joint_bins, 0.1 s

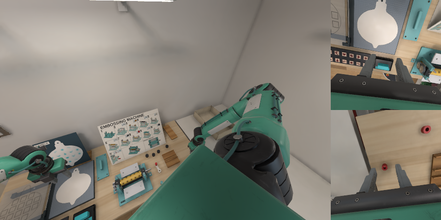R joints 52 83 -112 106 59 -36 58, 290 -521 41, -1 1 -100, 31 95 1, 44. L joints 92 30 -119 91 -90 62 44, 610 159 224, 1 0 -100, -29 -96 0, 47. Torso joints 864. Base. Camera 116 -60 843, 54 -52 -66, -69 -73 0

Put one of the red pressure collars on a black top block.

125 125 128 124 127 131 129 66 128 128 128 128 128 128 128 108 128 128 128 128
